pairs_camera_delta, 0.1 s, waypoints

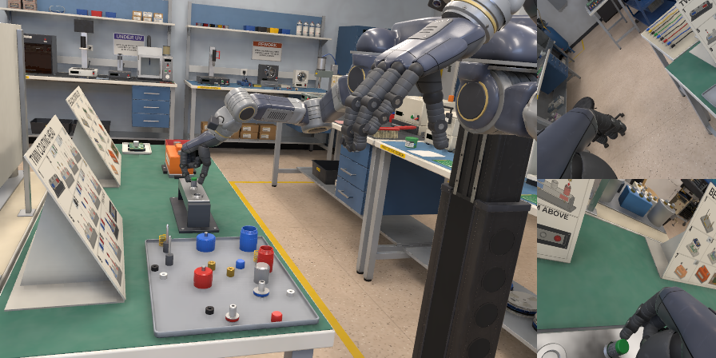R -198 -2 1304, -8 96 25, -94 -16 30, 10, tips 15 29 125, 16 65 126, 6 44 67, -10 42 60, -22 40 54. L 147 -46 559, -8 96 26, 96 0 28, 96, tips 15 12 123, 21 -106 124, 4 -106 125, -13 -107 122, -28 -104 102. Base. Camera 1314, 8 -96 -26

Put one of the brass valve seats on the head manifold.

R: position x=+0 y=-2 z=+0 rotation rx=+0.1 ry=-0.5 rz=+0.0 grip=+1 thumb thumb_x=+0 thumb_y=+0 thumb_z=+0 index index_x=+0 index_y=+0 index_z=+0 middle middle_x=+0 middle_y=+0 middle_z=+2 ring ring_x=+0 ring_y=-1 ring_z=+3 little little_x=+1 little_y=-2 little_z=+3 | L: position x=+0 y=+0 z=+0 rotation rx=-0.3 ry=+0.1 rz=+0.2 | base forward=+1 left=-1 turn_left=+0.0
